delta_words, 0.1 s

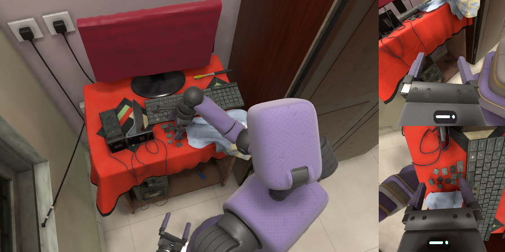R -37 960 505, -35 93 -10, -26 1 97, 68. L -19 1058 203, 30 13 95, 85 42 -32, 68. Camera 1786, 2 88 47, 100 -2 0

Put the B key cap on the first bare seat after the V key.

R left 1 down 9 near 1 tipaway 0 L down 10
